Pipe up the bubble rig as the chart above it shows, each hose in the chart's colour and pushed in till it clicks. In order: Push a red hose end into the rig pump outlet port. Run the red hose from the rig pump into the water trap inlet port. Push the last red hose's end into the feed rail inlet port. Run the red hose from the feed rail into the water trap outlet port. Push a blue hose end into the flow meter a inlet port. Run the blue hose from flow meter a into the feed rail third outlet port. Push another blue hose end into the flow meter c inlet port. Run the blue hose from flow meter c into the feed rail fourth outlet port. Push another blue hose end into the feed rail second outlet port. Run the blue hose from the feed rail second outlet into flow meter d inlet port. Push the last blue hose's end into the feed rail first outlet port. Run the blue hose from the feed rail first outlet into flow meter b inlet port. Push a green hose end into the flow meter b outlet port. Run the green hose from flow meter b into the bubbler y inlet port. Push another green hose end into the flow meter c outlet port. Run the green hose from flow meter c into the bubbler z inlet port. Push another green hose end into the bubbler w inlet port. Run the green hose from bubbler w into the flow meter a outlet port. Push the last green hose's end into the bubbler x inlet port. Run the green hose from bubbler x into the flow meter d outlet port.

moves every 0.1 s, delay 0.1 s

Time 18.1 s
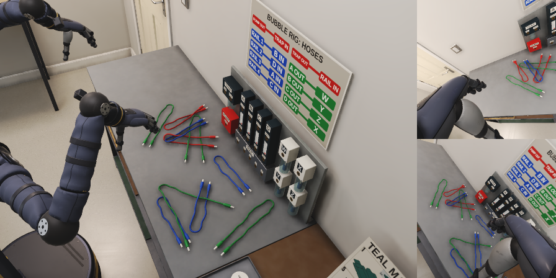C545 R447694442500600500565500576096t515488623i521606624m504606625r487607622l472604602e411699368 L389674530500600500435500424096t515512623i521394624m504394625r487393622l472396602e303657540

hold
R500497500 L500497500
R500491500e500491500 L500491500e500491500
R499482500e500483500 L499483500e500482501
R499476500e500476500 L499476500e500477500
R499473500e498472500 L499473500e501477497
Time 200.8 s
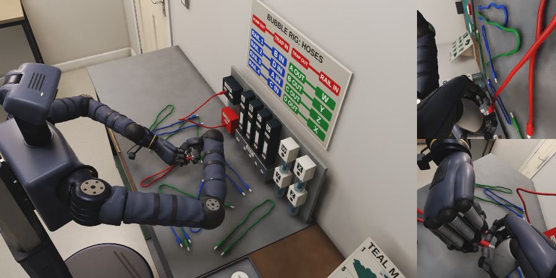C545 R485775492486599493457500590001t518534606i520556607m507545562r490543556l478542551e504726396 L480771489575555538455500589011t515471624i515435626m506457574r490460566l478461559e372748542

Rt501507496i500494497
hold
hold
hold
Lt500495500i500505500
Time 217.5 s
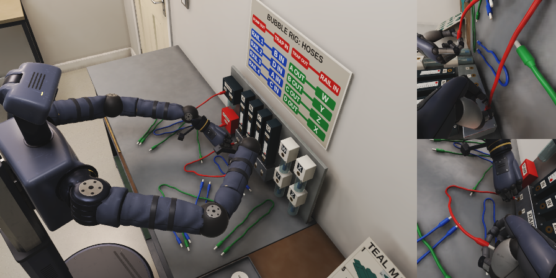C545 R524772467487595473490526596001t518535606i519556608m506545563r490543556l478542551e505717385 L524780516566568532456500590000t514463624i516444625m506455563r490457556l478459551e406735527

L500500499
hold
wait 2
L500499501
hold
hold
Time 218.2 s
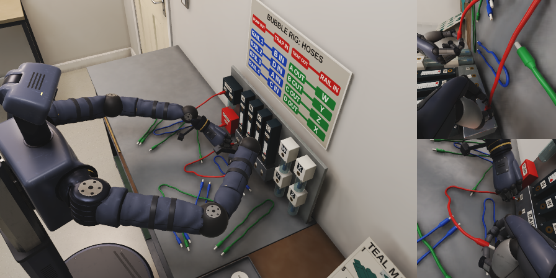C545 R524772467487595473490526596001t517535606i519556608m506545563r490543556l478542551e505717385 L524780516566568532456500590000t514463624i516444625m506455563r490457556l478459551e406735527

L501500501
L502500501
L503500501
L503500502
L502500502
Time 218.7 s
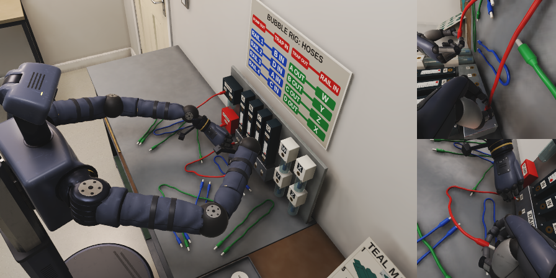C545 R524772467487595473490526596001t517535606i519556608m506545563r490543556l478542551e505717385 L525780516566568532456500590000t514463624i516444625m506455563r490457556l478459551e407735526

L502500501
hold
hold
hold
L500498500t504470486i507533482
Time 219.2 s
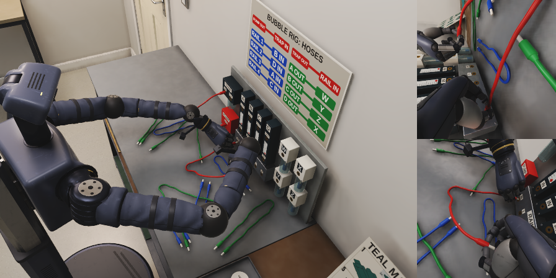C545 R524772467487595473490526596001t517535606i519556608m506545563r490543556l478542551e505717385 L526780517566568532456500590000t514463624i516444625m506455563r490457556l478459551e408735525

L501498501t504469485i507534481
L502498502
L503499503t504469485
L504499503
L504500504
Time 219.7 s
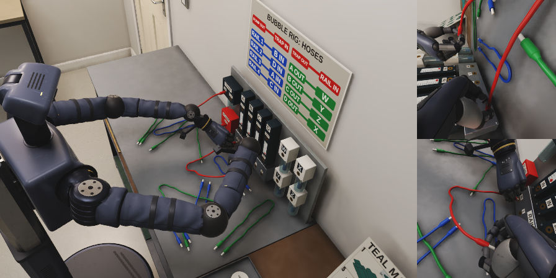C545 R524772467487595473490526596001t517535606i519556608m506545563r490543556l478542551e505717385 L526779517566568532456500590000t515463624i516444625m506455563r490457556l478459551e408734524

L505500504
L505500504
hold
hold
hold
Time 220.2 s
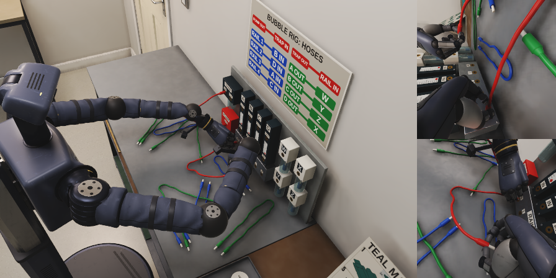C545 R524772467487595473490526596001t517535606i519556608m506545563r490543556l478542551e505717385 L527779518566568532457500590000t516463624i517444625m506455563r490457556l478459551e410734522

L501500502t502476489i504526487
L499500500t500491498i501509497
L498500500t500501500i500499500
L498500500t500502500i499498500
Lt500503499i499497499
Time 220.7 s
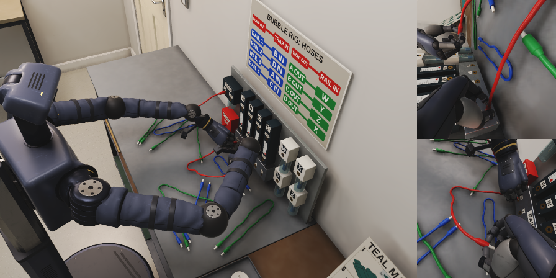C545 R524772467487595473490526596001t517535606i519556608m506545563r490543556l478542551e505717385 L527779518566568532456500590001t515465624i517443626m506455563r490457556l478459551e409734524

L499499499t500504499i499497499
L498495499t500505500i499494500m500501505r500501502l500501501
L496491498m500501504r500502506l501502505
L495489498m500501507r500501505
L495490498m500500505l500501502
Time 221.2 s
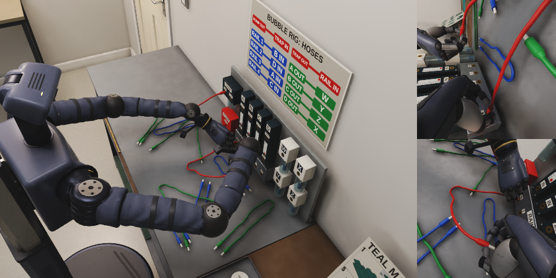C545 R524772467487595473490526596001t517535606i519556608m506545563r490543556l478542551e505717385 L526778517566568532456500590009t515470624i515436625m507456566r490458559l478460553e408734525

L497493499r500500502l500500502
Lm500500502
Lm500500502r500500502
Lm500500502r500500502l500500502
Lt500501501i500501500m500500502r500501503
L500502500t501494499i501507498r500501501
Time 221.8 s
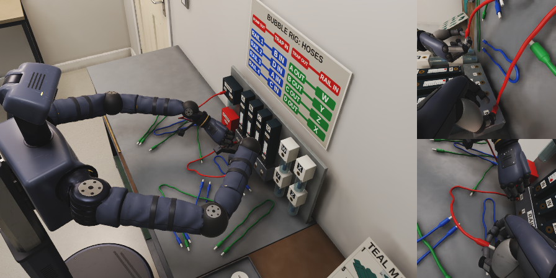C545 R524772467487595473490526596001t517535606i519556608m506545563r490543556l478542551e505717385 L525775517566568532456500590010t515471624i515435626m507457573r490459564l478461558e406732528

L501505500t500498500i500502500r500501501l501500501
L501509500t501492498i501508498m500500499r500500499l501500500
L501511500t499502500i499498500m499500501r500500501
L501508501i499497501
Rt501507497 L501505501t499504501l500500501
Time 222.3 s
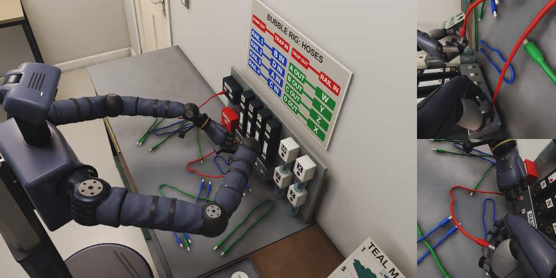C545 R524772467487595473490526596001t517535606i519556608m506545563r490543556l478542551e505717385 L525778517566568532456500590002t516466623i516441624m506457573r490460565l479461559e407734526

hold
hold
hold
L500499500t500495500i501506500
L500498499
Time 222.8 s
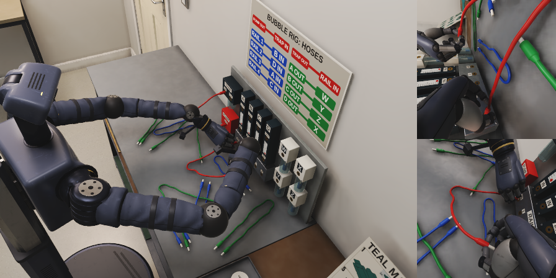C545 R524772467487595473490526596001t518535606i519556608m506545563r490543556l478542551e505717385 L526779517566568532456500590006t515469624i515438626m506457575r490460566l479461560e407735525

Lt500495500i501507500e500496502
Lt500496500i500506500
Lt500496500i500506499
Lt501498499m500500499r500500499l500500499
Lt501491497i502510496m501500497r500500497l500500498
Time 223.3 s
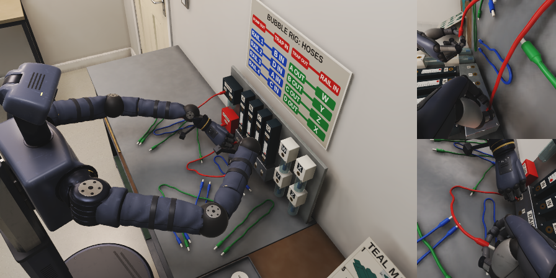C545 R524772467487595473490526596001t518535606i519556608m506545563r490543556l478542551e505717385 L526779517566568532456500590000t515465625i516444626m506457575r490460566l479461560e407734526

Lt501490497i502511496l501500497
Lm500500497r500500497
L500500500t501487496i502514495m500500497r500500497l501500497
L501500501t502478492i504523490m500500497r500500497
L503500502t504468485i507533482m500500497r500500497l500500498
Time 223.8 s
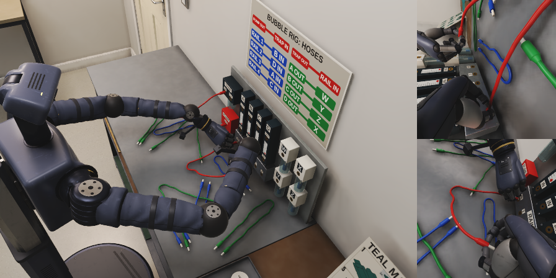C545 R524772467487595473490526596001t518535606i519556608m506545563r490543556l478542551e505717385 L526779517566568532456500590000t515464624i516446626m506457570r491460562l479461556e407734525

L504500503t505464482i508536479m500500497r500500497l500500498
L504500504t505462478i508539475m500500497l500500498
L505499504t505461478i509539474m500500497r499499498l500499498
L505499505500500499500m500500497
Lm500499498r500499498l500499499
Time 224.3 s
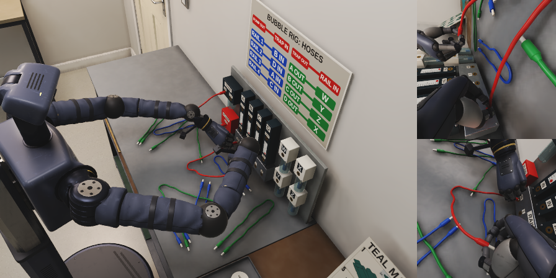C545 R524772467487595473490526596001t518535606i519556608m506545563r490543556l478542551e505717385 L526779517566569532457500590000t516462624i517446626m506457565r490460558l479460553e408734524

hold
hold
L505500505i509540474m500499499r499499499l500499499
L506500507
L508499508
L509499508r500498499
